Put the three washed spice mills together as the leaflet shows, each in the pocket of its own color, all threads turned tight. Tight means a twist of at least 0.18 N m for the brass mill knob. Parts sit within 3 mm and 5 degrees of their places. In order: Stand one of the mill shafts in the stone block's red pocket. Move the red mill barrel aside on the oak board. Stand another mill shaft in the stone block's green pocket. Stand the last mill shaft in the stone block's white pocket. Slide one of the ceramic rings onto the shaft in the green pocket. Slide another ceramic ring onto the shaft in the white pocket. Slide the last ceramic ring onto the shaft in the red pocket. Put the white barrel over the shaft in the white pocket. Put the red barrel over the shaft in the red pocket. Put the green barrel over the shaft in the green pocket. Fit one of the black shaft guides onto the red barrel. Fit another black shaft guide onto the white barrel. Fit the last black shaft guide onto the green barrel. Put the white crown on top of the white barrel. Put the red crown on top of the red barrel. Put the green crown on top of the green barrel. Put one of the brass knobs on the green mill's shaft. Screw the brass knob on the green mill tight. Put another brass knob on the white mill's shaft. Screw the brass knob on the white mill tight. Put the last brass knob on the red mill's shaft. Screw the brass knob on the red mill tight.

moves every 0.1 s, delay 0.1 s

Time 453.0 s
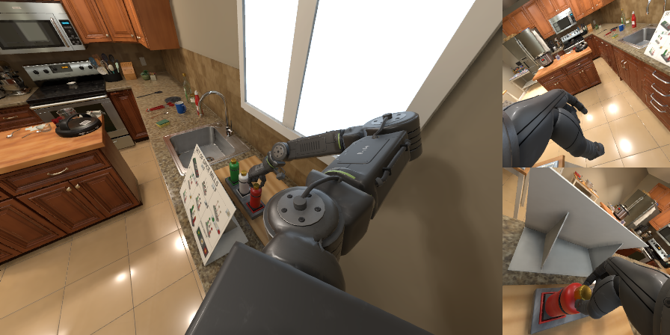C542 R502630366502600500402502519010t512523604i513554605m505537558r492533552l483533547e573547326 L375590187518597518571500430037t512495604i513427606m505463562r491466555l482467550e436564112 E435542

R499500499500523501500r500500498l501500498e482466510
R499500498499520501500
R500499497499519501500m500500498r500500498l500501498e502499497
R501499498500519501500
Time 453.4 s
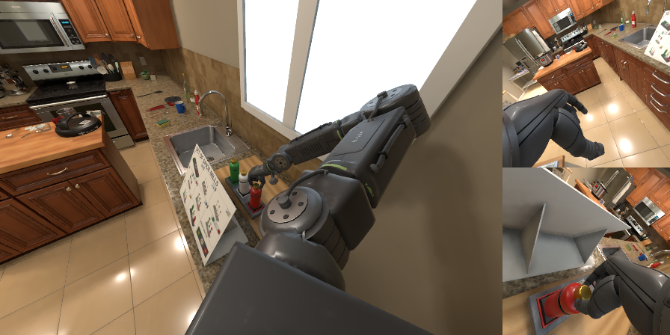C542 R502630365501600500410501544010t512523604i513554605m505537556r492533550l483533545e569536327 L375590187518597518571500430037t512495604i513427606m505463562r491466555l482467550e436564112 E435542

R502499499500527500500e522534483
R502500500500542500500m500501498r499501499l500501499e523549481
R501500501501556500500
R500500501501565501500
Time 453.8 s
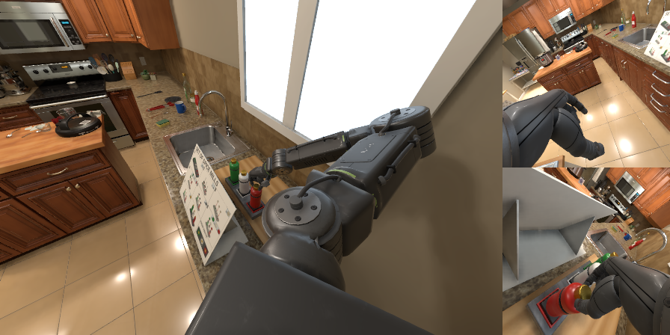C542 R502630365501600499429502571010t512523604i513555605m505537554r492534549l482534544e574543323 L375590187518597518571500430037t512495604i513427606m505463562r491466555l482467550e436564112 E435542

R500499502502557501500
R500499502502537501500r500501499l500501499
R501499501501518500500
R501499500
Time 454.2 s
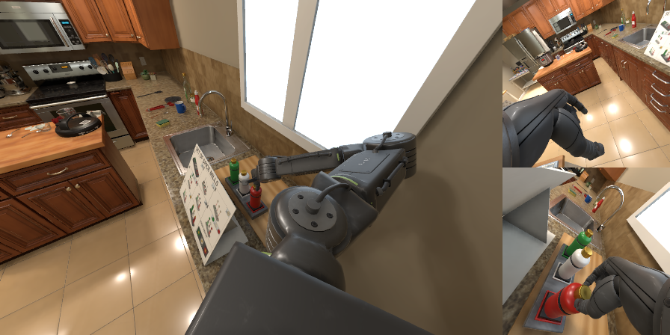C542 R502630365500600500478500598010t512523604i513554605m505538553r492534548l482535543e575557323 L375590187518597518571500430037t512495604i513427606m505463562r491466555l482467550e436564112 E435542

hold
hold
R501499499500499499500t502510497i502490497r500501500
R501499499500495499500t500504499i500497499
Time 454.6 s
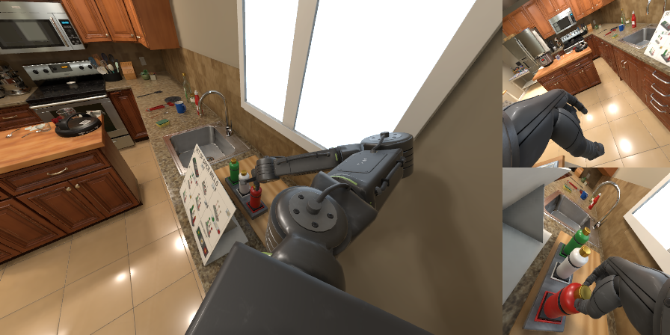C542 R502630365500600500481500598010t512523604i513554605m505538553r492535547l482535543e574558324 L375590187518597518571500430037t512495604i513427606m505463562r491466555l482467550e436564112 E435542

R500499499500483500500t500499500i500501500r500499500
R500500499500469500500t500499500i500501500r500499500
R501500499499453500500t500498500i500501500e506471492
R502500499499444500500i500501500
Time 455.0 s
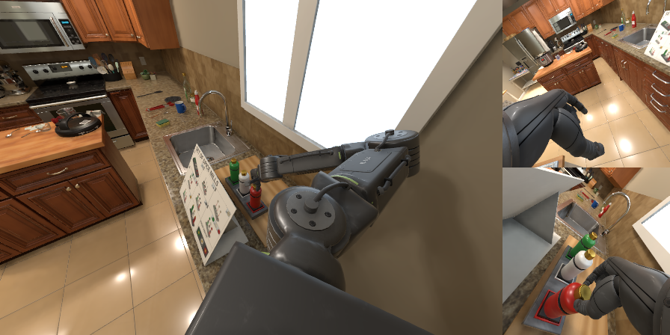C542 R501630365501600500462501592013t513522604i513557605m505538553r492534547l482535543e576555322 L375590187518597518571500430037t512495604i513427606m505463562r491466555l482467550e436564112 E435542

R502498500500450501500e491455507
R501498501501462502500t500499500e485462512
R499498502501473502500e485470512
R500499500500478501500e478469516
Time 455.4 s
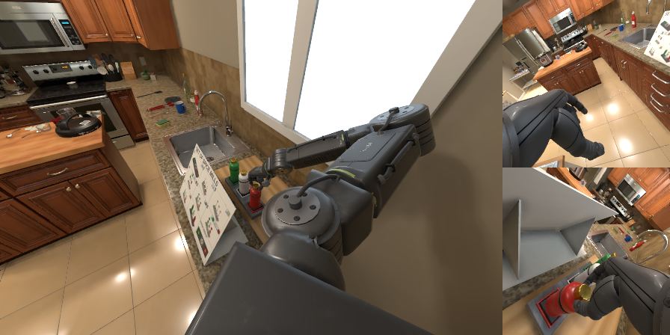C542 R502630365501600499421501561015t513520604i513558605m505538553r492534547l482535543e574543324 L375590187518597518571500430037t512495604i513427606m505463562r491466555l482467550e436564112 E435542

R501499501501480500500e479474515
R501500501501481500500
R501500502501479500500
R501500500500469500500i500498499e516538492
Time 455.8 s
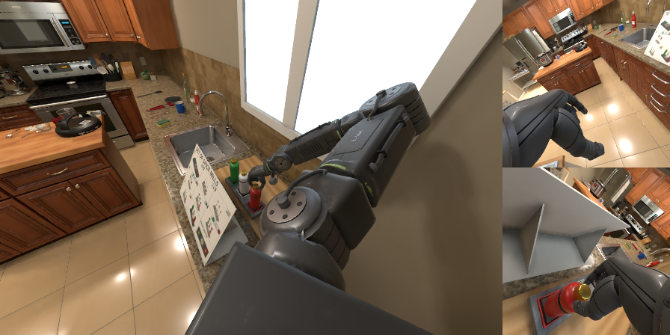C542 R502630365501600500409501542015t513520604i513558605m505538553r492534547l482535543e568535328 L375590187518597518571500430037t512495604i513427606m505463562r491466555l482467550e436564112 E435542

R500499498499457501500i500499500
R499499497499445502500
R498498497499437502500
R498498499500446502500
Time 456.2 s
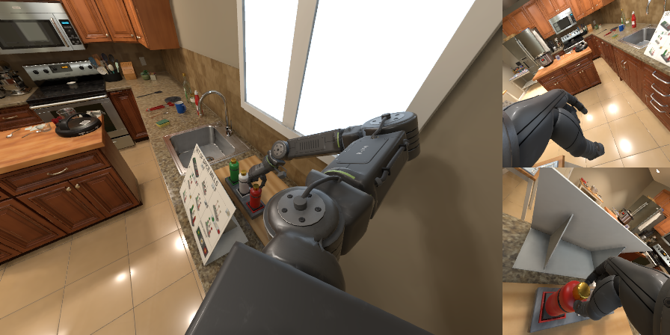C542 R502630365502600500400502497015t513520604i513558605m505538553r492534547l482535543e572547326 L375590187518597518571500430037t512495604i513427606m505463562r491466555l482467550e436564112 E435542

R499498499500465501500
hold
R501499499500494500500m500500501r500500501l500500501
Rt500499500i500501500m500499505r500499502l500499503
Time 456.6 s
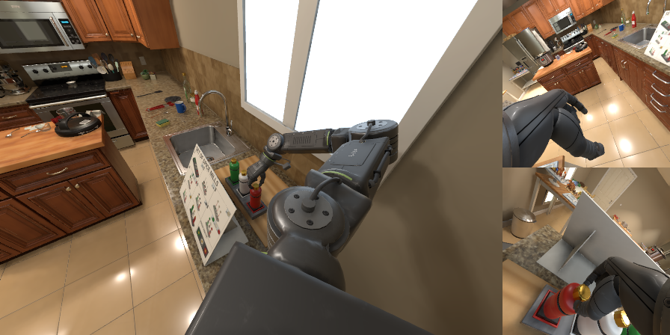C542 R502630365500600500409500459015t513520604i513557605m505538553r492534547l482535543e569554330 L375590187518597518571500430037t512495604i513427606m505463562r491466555l482467550e436564112 E435542

Ri500502500m500498506r500499505
R501500499m500499506l501498504
Rt500502500i500497500m500500506r500500506l501498505
R500500499500502500500t500504500m500501504
